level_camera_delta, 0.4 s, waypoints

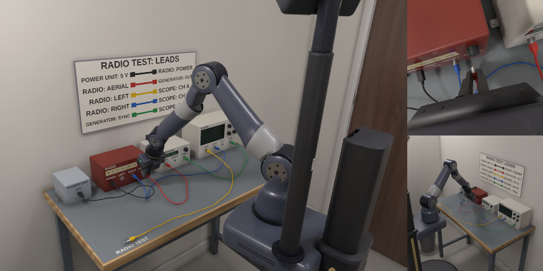R -219 687 1248, -29 90 32, 74 0 67, 13. Base. Camera 744, 1 37 93, 100 -4 0

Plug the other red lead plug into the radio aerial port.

R500504502500501500494
